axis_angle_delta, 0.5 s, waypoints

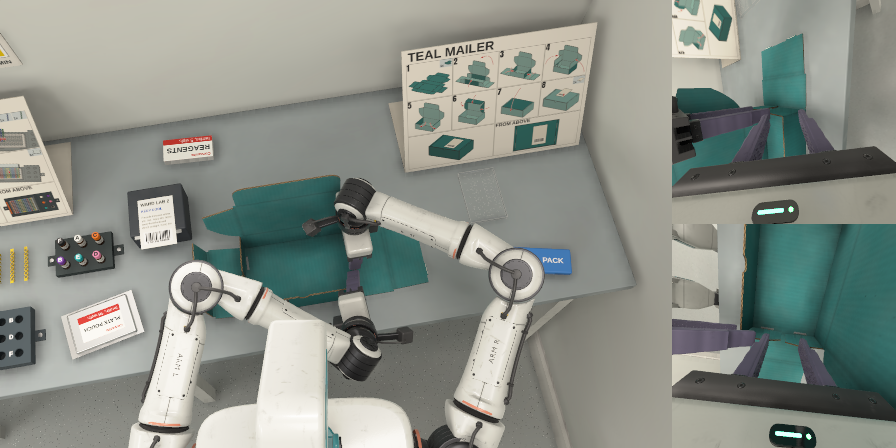R 481 -105 83, -1 1 -100, 99 12 0, 55. L 397 -110 79, 69 -5 -72, -72 -19 -67, 54. Base. Camera -2 -46 1427, 38 -2 -93, -6 -100 0

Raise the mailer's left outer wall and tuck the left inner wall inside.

right position: 0.3 0.0 -1.2; rotation: -0.33 0.93 0.16 0.5; gripper: 5.5
left position: -4.3 11.5 4.7; rotation: 0.36 0.50 -0.79 32.3; gripper: 4.4
base: 0.0 0.0 0.0
